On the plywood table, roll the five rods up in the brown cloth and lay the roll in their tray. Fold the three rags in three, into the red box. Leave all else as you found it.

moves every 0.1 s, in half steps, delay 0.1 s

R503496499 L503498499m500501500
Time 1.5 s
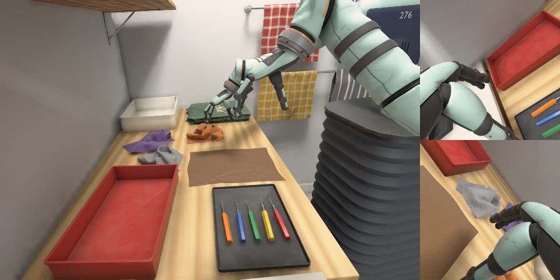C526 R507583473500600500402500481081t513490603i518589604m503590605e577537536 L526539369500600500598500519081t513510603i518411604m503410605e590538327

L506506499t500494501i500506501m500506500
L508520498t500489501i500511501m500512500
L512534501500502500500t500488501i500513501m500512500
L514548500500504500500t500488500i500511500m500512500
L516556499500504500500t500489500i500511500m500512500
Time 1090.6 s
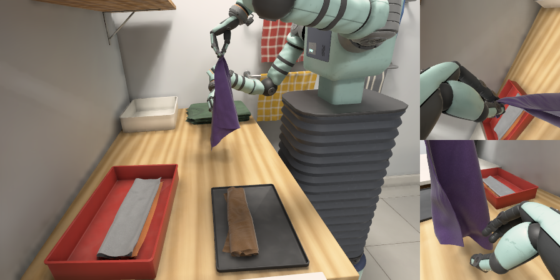C526 R511580488547571448425500434029t513518605i518560606m503560605e572572553 L509521461492595470600506494000t514467605i516458605m503464605e537487398

hold
R503502499 L503502499
R503508499 L503508499
R503514499 L504514501
R503518499 L504518501
R503518499 L503520499e496528499
R503518499e499498504 L503518499
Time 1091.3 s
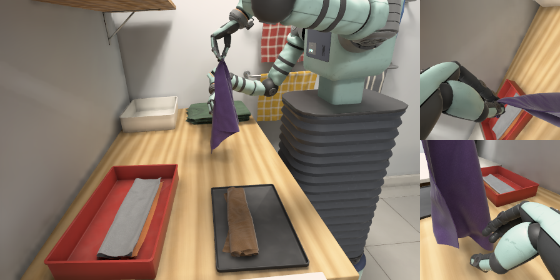C526 R511583488547571448425500433029t513518605i518560606m503560605e573573552 L509525462492595470600506494000t514467605i516458605m503464605e537489398

R500520500e498496510 L503518499
R502518501e497498508 L503518499
R503514499500500500500 L503516499
R503508499 L503508499
R503502499 L503502499
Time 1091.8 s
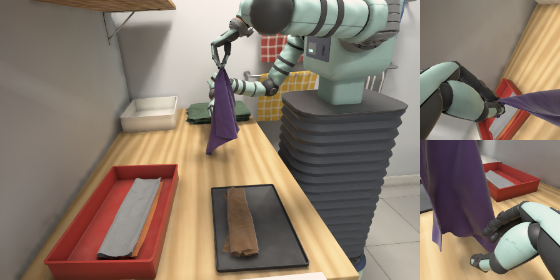C526 R511589488547571448425500433029t513518605i518560606m503560605e574573553 L509531461492595470600506494000t514467605i516458605m503464605e536495398

hold
hold
hold
hold
hold
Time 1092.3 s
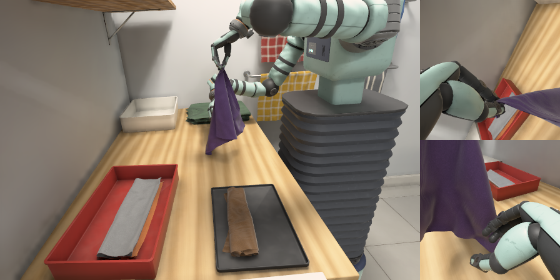C526 R511589488547571448425500433029t513518605i518560606m503560605e574573553 L509532461492595470600506494000t514467605i516458605m503464605e536495398

hold
hold
R502498501
hold
hold
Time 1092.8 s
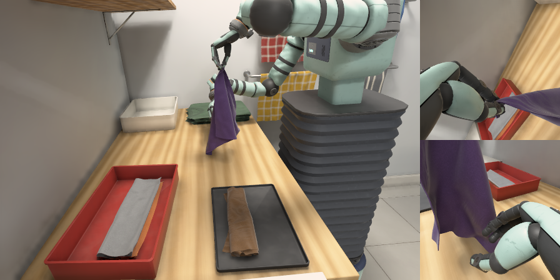C526 R511590489547571448425500433029t513518605i518560606m503560605e574573553 L509531461492595470600506494000t514467605i516458605m503464605e536495398

hold
hold
hold
hold
hold
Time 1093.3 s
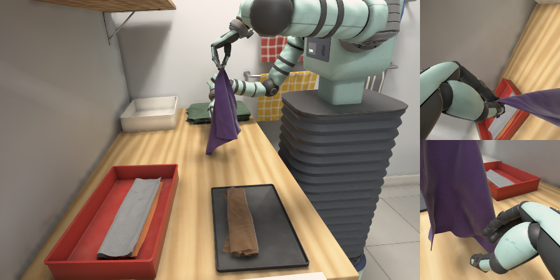C526 R511590489547571448425500433029t513518605i518560606m503560605e574573553 L509531461492595470600506494000t514467605i516458605m503464605e536495398

hold
hold
hold
hold
hold
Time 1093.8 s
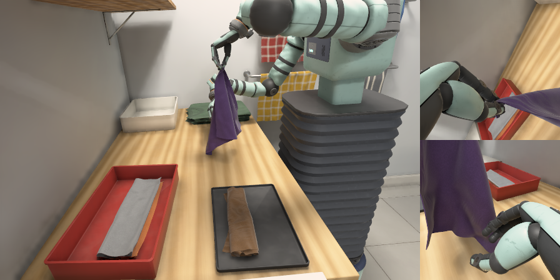C526 R511590489547571448425500433029t513518605i518560606m503560605e574573553 L509531461492595470600506494000t514467605i516458605m503464605e536495398

hold
hold
hold
hold
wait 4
R507496500500504500500
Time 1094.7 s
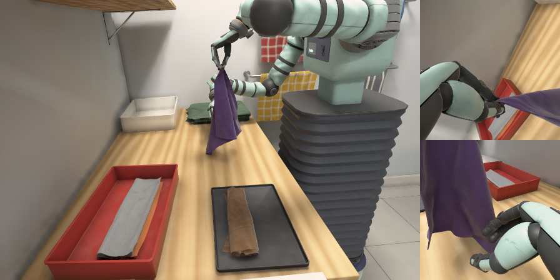C526 R511590489547571448425500433029t513518605i518560606m503560605e574573553 L509531461492595470600506494000t514467605i516458605m503464605e536495398

R516494501500510500500
R522492503500518500500
R527490507500522500500
R530490506500522500500
R529492503498522499500
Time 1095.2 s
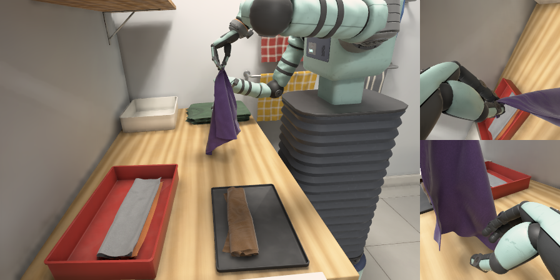C526 R515588489540571442418500443029t513518605i518560606m503560605e582576555 L509532461492595470600506494000t514467605i516458605m503464605e536495398

R528492502498522499500e547510506
R528492502500522500500e543506515
R528496495500522500500e545508505
R527498489500524500500e544508496
R523498484500524500500e537506499
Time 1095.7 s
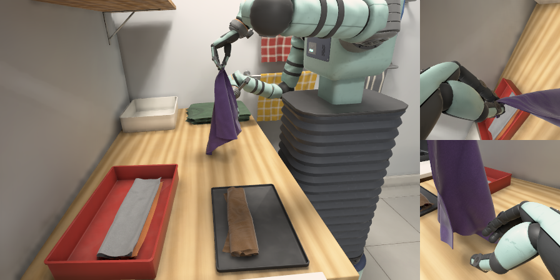C526 R522587489527571435407500463029t513518605i518560606m503560605e595579556 L509532461492595470600506494000t514467605i516458605m503464605e536495398

R519500479500520500500e528504498
R516500477500518500500e521504490
R512500476499514502500e517504485
R507502476500510500500e507502486
R505500475500506500500e498502489
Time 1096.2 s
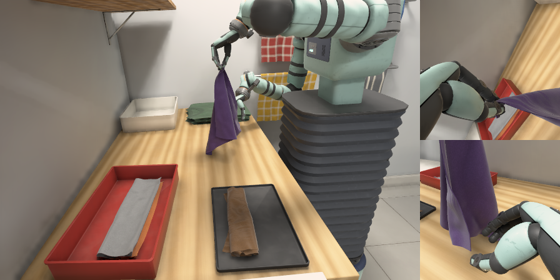C526 R526588484514571431402500481029t513518605i518560606m503560605e604581554 L509532461492595470600506494000t514467605i516458605m503464605e536495398

R504500473500504500500e494502491
R503500475500504500500e494502491
R504500481e495500497
R504500488500502500500e493498503
R502498494e495498504
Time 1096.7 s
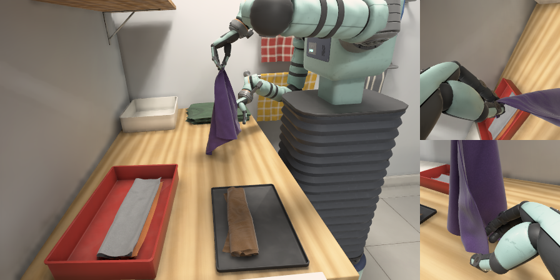C526 R526589477511571430401500485029t513518605i518560606m503560605e603581552 L509531461492595470600506494000t514467605i516458605m503464605e536495398

R501498498
hold
hold
Rt500504500i500496500m500497500
Rt500506500i500493500m500495500
Rt500506500i500493500m500495500
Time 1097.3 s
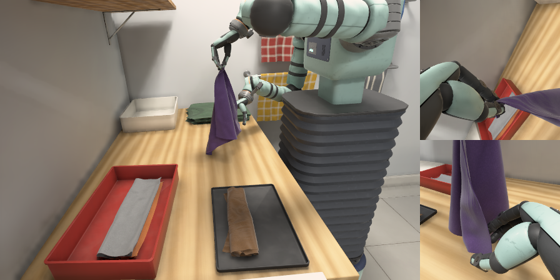C526 R526589476510571430401501486025t513520605i518558606m503558605e602581552 L509532461492595470600506494000t514467605i516458605m503464605e536495398

Rt500505500i500493500m500495500
Rt500505500i500493500m500495500
Rt500505500i500493500m500495500
Rt500505500i500492500m500495500
Rt500505500i500492499m500495500
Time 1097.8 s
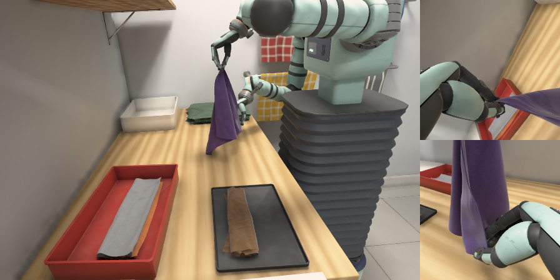C526 R526589476510571430401501486008t513528605i518547606m503550605e602581552 L509531461492595470600506494000t514467605i516458605m503464605e536495398

Rt500506500i500493498m500494500
Rt500506500m500494500
Rt500507500i500496499m500494500
Rt500503499i500499500m500494500
Rt501510497i499495498m500498499
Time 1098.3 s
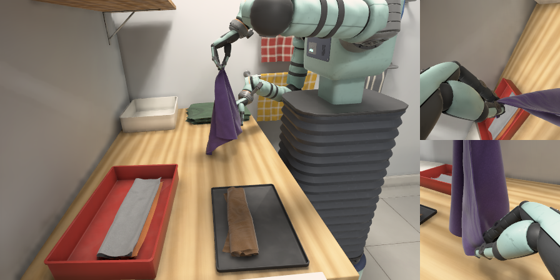C526 R526589476510571430401501486000t512531606i518541605m503542606e602581552 L509532461492595470600506494000t514467605i516458605m503464605e536495398

Rt502517494i498490495m501496497
Rt503524491i498486493m501495496
Rt503525490i498485493
Rm500494497
hold
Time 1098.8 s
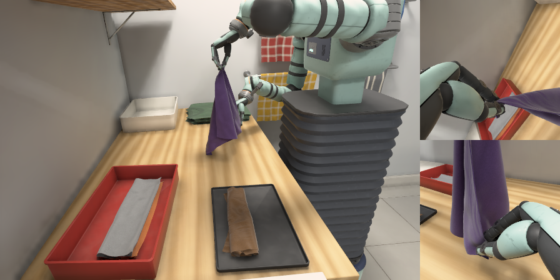C526 R526589476510571430401501486000t512534605i518541605m504541605e602581552 L509532461492595470600506494000t514467605i516458605m503464605e536495398

hold
hold
hold
hold
hold
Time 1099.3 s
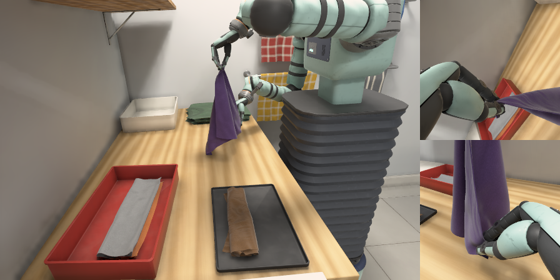C526 R526589476510571430401501486000t512534605i518541605m503540605e602581552 L509532461492595470600506494000t514467605i516458605m503464605e536495398

hold
hold
hold
R499490509503500502500 L504496498502500501500
R495480518508498503500 L503496495503500502500
R491472528510498502500 L506496492503500502500
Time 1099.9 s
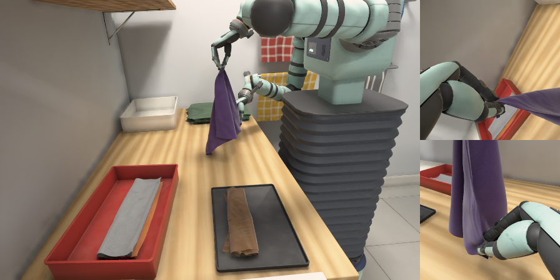C526 R526588478510572431401500486000t512534605i518541605m503540605e602581552 L509531461491595471600507494000t514467605i516458605m503464605e536495398

R491466535513498502500 L506496487505500503500
R489464536515498503500 L506496487506500502500
R488462535515498503500 L507496486506500502500
R490460532515498503500 L509498484506500502500
R491458530518498503500 L510498482506500502500
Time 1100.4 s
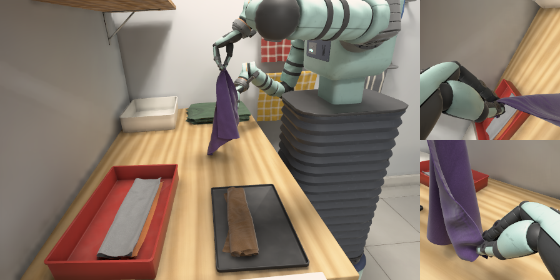C526 R522579488509581442401499484000t512534605i518541605m503540605e594579558 L511531458489597476599510494000t514467605i516458605m503464605e538497393

R492454526518498503500 L510500482506502502500
R493452524518500503500 L510500482508502503500
R493452524519500504500 L511500481508500503500
R492452522519500504500 L512500479509500501500e516526470
R494452520520500502500 L511500481507500500500
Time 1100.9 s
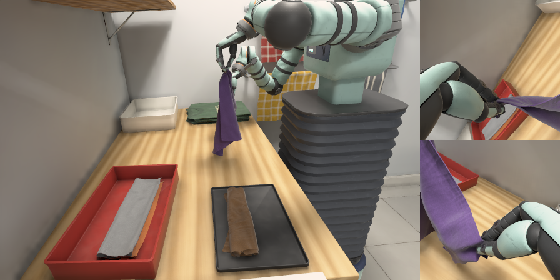C526 R520567496506590457401499483000t512535605i518541605m503540605e581574562 L513532453487598483599512494000t514467605i516458605m503464605e541501385

R495450518520500502500 L511500481507500500500
R494448515520500506500 L511500484509500501500
R496446512519502508500 L511502484506500502500
R500446507519504508500 L511502484506500502500
R499446502519504511500e433442509 L510500485507500500500
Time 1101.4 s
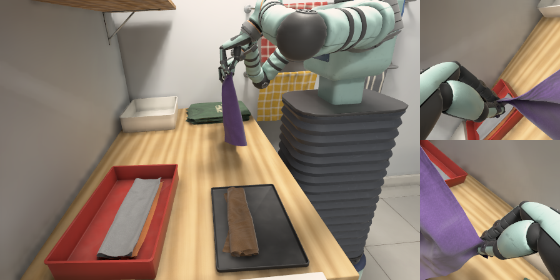C526 R518553500501597474401497484000t512535605i518541605m503540605e565565563 L515533448486599491599513495000t514467605i516458605m503464605e546506378

R499446502519504511500e427420525 L509500487506502499500
R499444502519504511500e424400533 L509500487506502499500
R499444502519504511500e430386532 L509500487507500500500
R501448503518504510500e441382525 L509500487506500502500
R502458501514504507500e460402516 L508498491504500501500
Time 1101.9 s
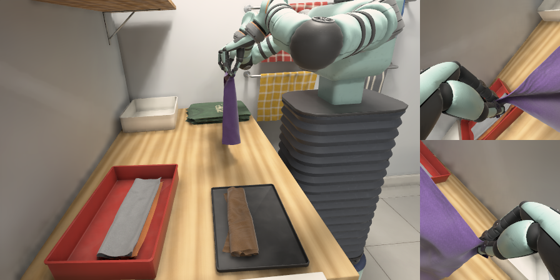C526 R516539501489599493402488487000t512535605i518541605m503540605e545541570 L517534444486599497599514495000t514467605i516458605m503464605e551510372

R502468501509504504500e475430507 L506498495503500499500
R502482501503502502500e489466502 L504498498
Re497494501
hold
R503496502
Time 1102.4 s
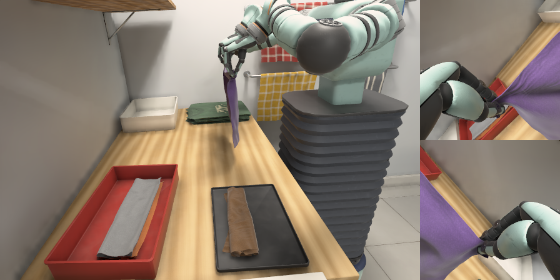C526 R516534502486599499402486488000t512535605i518541605m503540605e539525572 L518534443486599499599514495000t514467605i516458605m503464605e554511370

hold
hold
hold
hold
hold
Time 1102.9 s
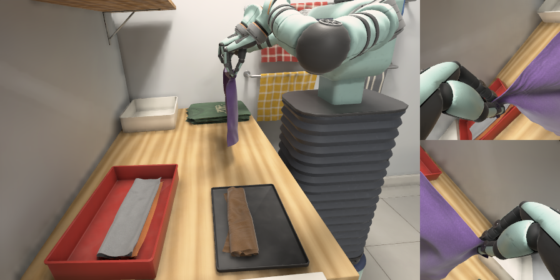C526 R516534502486599499402486488000t512535605i518541605m503540605e539524573 L518534443486599499599514495000t514467605i516458605m503464605e553511370

hold
L503496499502500501500
hold
L503498502
L503498502
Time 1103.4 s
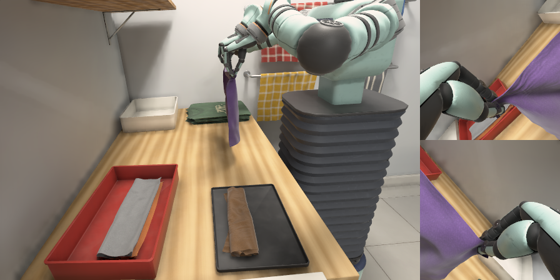C526 R516534502486599499402486488000t512535605i518541605m503540605e539524573 L518534443486599500599514495000t514467605i516458605m503464605e554511369

hold
hold
hold
hold
hold
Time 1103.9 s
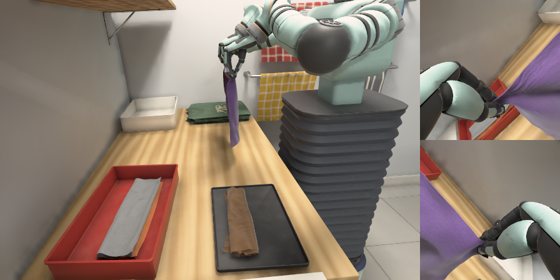C526 R516534502486599499402486488000t512535605i518541605m503540605e539524573 L518534443486599500599514495000t514467605i516458605m503464605e554511369

hold
hold
hold
hold
hold
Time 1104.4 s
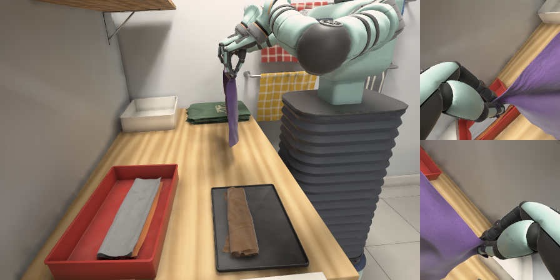C526 R516534502486599499402486488000t512535605i518541605m503540605e539524573 L518534443486599500599514495000t514467605i516458605m503464605e554511369

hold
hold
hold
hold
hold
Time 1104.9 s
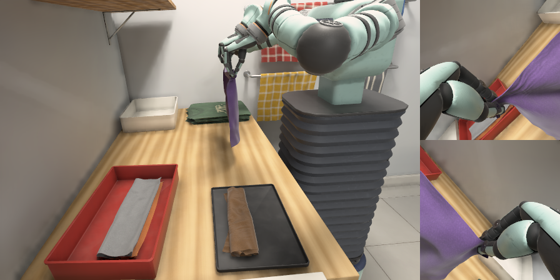C526 R516534502486599499402486488000t512535605i518541605m503540605e539524573 L518534443486599500599514495000t514467605i516458605m503464605e554511369

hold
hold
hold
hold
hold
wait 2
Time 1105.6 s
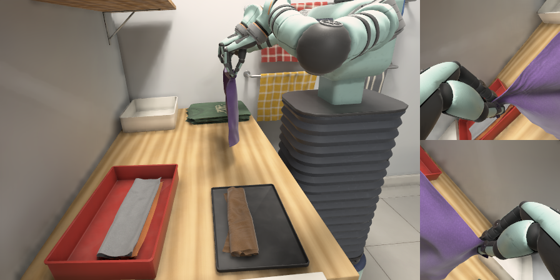C526 R516534502486599499402486488000t512535605i518541605m503540605e539524573 L518534443486599500599514495000t514467605i516458605m503465605e554511369

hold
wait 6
R503496499503500499500 L502496501496500499500
R502496501504502501500e494482501 L502496501492498502500
R500498500506502502500e493474503 L502498501487496501500
R500498500507502500500e493468500 L502498501486496500500
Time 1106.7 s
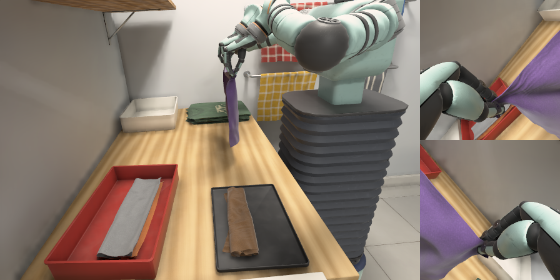C526 R516534502486599501402486489000t512535605i518541605m503540605e538522573 L518534443486599497599514495000t514467605i516458605m503465605e553510370

R502496501507504500500 L501498503486496500500
R502496501507504500500e492468497 L501496503484496501500
R502496501507502500500e494468498 L502496501483496500500
R502496501506502502500 L503498502483496500500
R500496500506504502500e493470495 L503498502484496501500
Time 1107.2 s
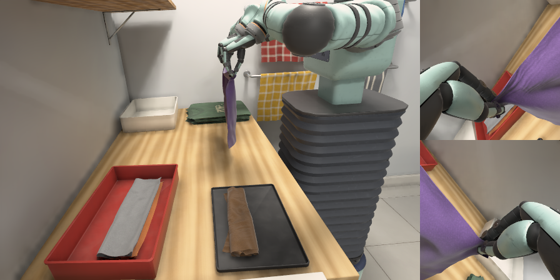C526 R515534502485599509401486490000t512535605i518541605m503540605e536512573 L517534443486597481599514497000t514467605i516458605m503465605e548503376

R500496500507504500500 L502496501484496501500
R503496499507502500500e495470497 L501496503484496501500
R503496499506502499500 L501496503486494500500
R502498501506502499500e498476496 L502498501488496499500e491468520
R502498501e499478497 L502496501492498502500
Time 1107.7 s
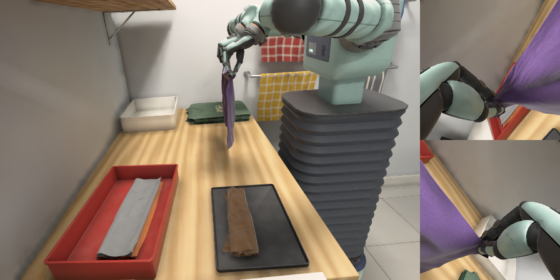C526 R515534502485598515401486492000t512535605i518541605m503540605e534504571 L517534442487593466599514499000t514467605i516458605m503465605e543493383

Re500492500 L503496499
hold
hold
hold
hold
B498500500
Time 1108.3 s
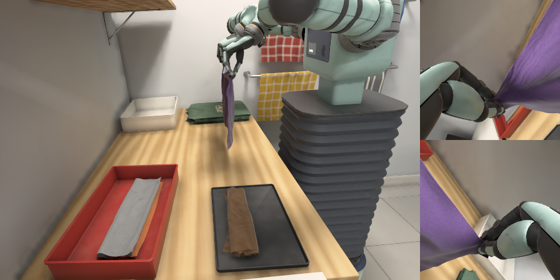C526 R515534503485597517401486492000t511535605i518541605m503540605e534501571 L517534442486592463599514500000t514467605i516458605m503465604e543490384

B489500500
B474500500
B461500499
B454500499
R517490500501502503500 B456500499
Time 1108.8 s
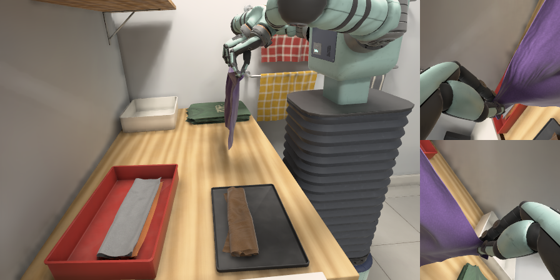C526 R524535503486598517401487493000t511535605i518541605m503540605e545500571 L526535443487592463599514500000t514467605i516458605m503465605e553489385

B465500500
R486506500501500498500 B481500500
hold
R474506499
hold
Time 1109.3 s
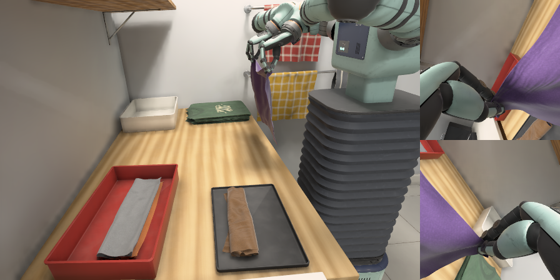C526 R542533504484597517401485493000t511535605i518541605m503540605e560501572 L544534443486592463599515499000t514467605i516458605m503465604e568491385

hold
hold
hold
hold
hold
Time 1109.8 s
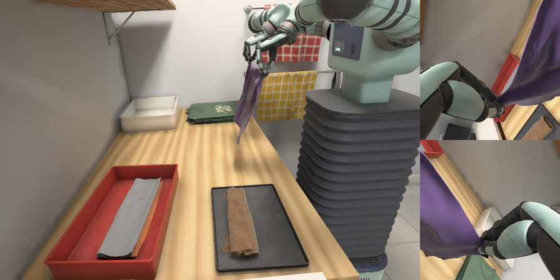C526 R541534504484597517401485493000t511535605i518541605m503540605e560499571 L543534443486592463599515499000t514467605i516458605m503465604e568490385

hold
hold
hold
hold
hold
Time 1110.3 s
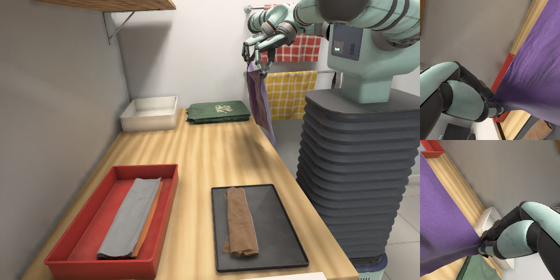C526 R540534504485597517401486493000t511535605i518541605m503540605e560500571 L542534443486592463599514499000t514466605i516458605m503465604e568490385

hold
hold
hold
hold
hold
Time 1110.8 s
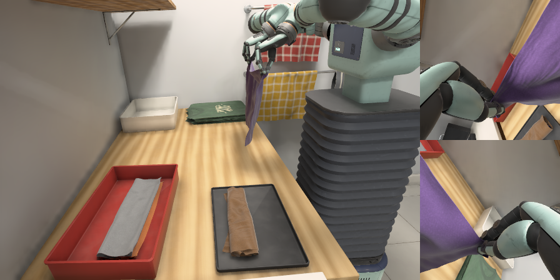C526 R540534504485597517401486493000t511535605i518541605m503540605e560500571 L542534443486592463599514499000t514466605i516458605m503465604e568490385

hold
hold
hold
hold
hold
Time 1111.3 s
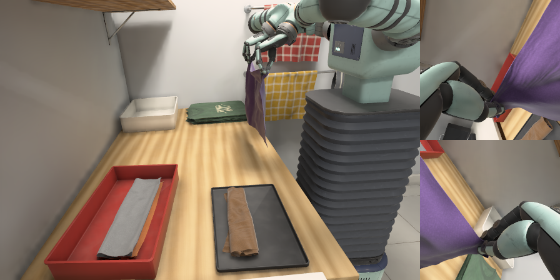C526 R540534504485597517401486493000t511535605i518541605m503540605e560500571 L542534443486592463599514499000t514466605i516458605m503465604e568490385

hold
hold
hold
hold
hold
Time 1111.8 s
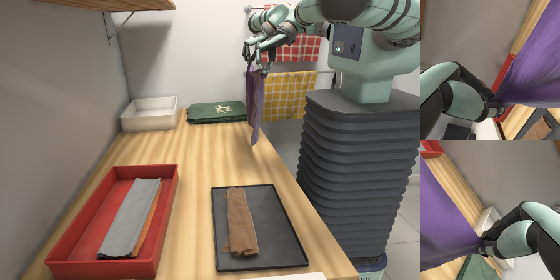C526 R540534504485597517401486493000t511535605i518541605m503540605e560500571 L542534443486592463599514499000t514466605i516458605m503465604e568490385

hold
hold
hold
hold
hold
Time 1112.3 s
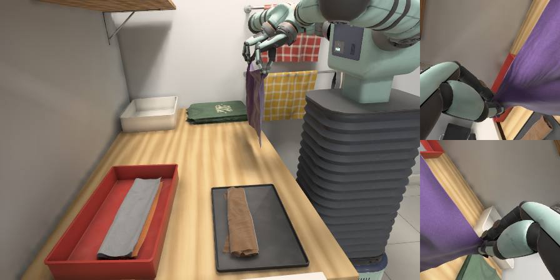C526 R540534504485597517401486493000t511535605i518541605m503540605e560500571 L542534443486592463599514499000t514466605i516458605m503465604e568490385

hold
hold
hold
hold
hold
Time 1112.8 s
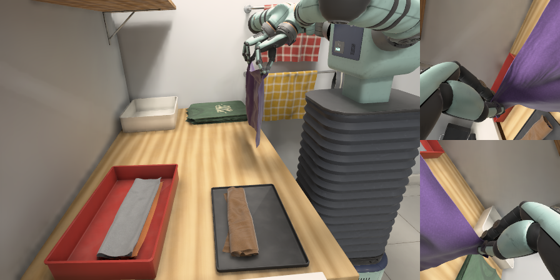C526 R540534504485597517401486493000t511535605i518541605m503540605e560500571 L542534443486592463599514499000t514466605i516458605m503465604e568490385

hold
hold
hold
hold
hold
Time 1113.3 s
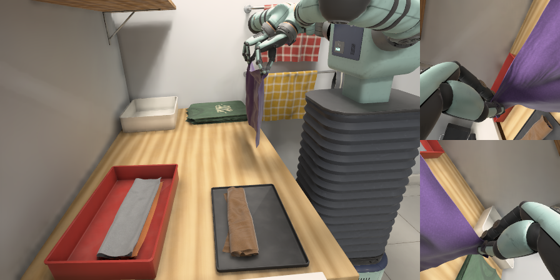C526 R540534504485597517401486493000t511535605i518541605m503540605e560500571 L542534443486592463599514499000t514466605i516458605m503465604e568490385

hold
R503508502 L503508502
R504520505e503512507 L503518502e497506505
R503528507e503512509 L502528504e497506508
R502534508e505526511 L502536504498500499500
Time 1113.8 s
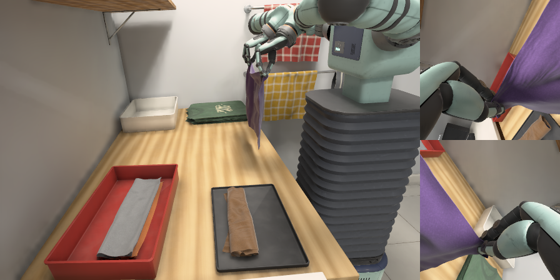C526 R540537504485597517401486493000t511535605i518541605m503540605e560501572 L542537444486592463599514499000t514466605i516458605m503465604e567491386

R499538512 L498538506
R494538513 L494536508
R485536514 L487534508
R479530512 L479530510
R471522507 L472524505502500501500
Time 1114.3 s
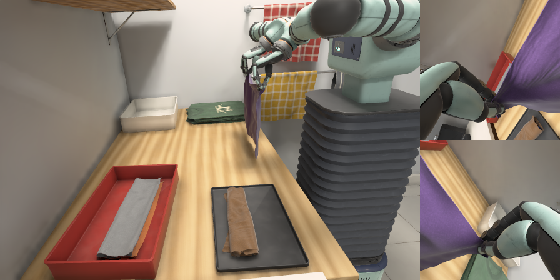C526 R538547507485597517401486493000t511535605i518541605m503540605e562511576 L540547445487591462599514500000t514466605i516458606m503465604e565498388

R466518503499500502500 L467518502503500502500
R463514501 L462514498
R464512499501500503500 L462512498
R472508498 L472508498502502504500e505532496
R481504499 L483504500
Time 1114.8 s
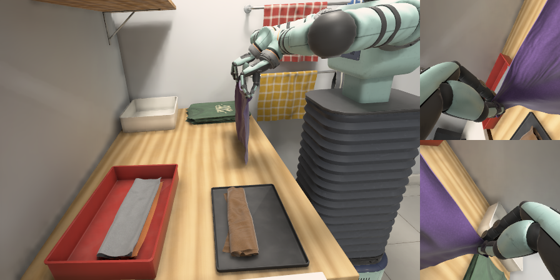C526 R528553508485597517401486493000t511535605i518541605m503540605e564518577 L530553446487592463599514500000t514466605i516458606m503465604e565507388

R491500499499500502500 L493500500
hold
hold
hold
hold
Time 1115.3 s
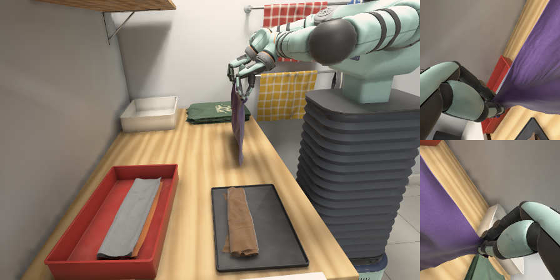C526 R525554508484597517401485493000t512535605i518541605m503540605e564519577 L527554446485592464599516499000t514466605i516458606m503465604e566510388

hold
L504496501
hold
hold
hold
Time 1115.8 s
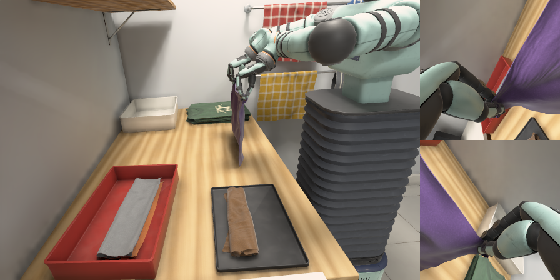C526 R525554508484597517401485493000t512535605i518541605m503540605e564519577 L527554446485592464599516499000t514466605i516458606m503465604e566510388

hold
B504500500
B515500500
B527500500
B533500501
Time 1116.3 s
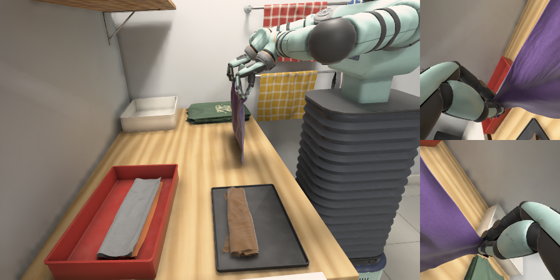C526 R524553508483597517401484493000t512535605i518541605m503540605e561519576 L526553446485592464599516499000t514467605i516458606m503465604e563510388

B528500501
B515500500
hold
hold
hold
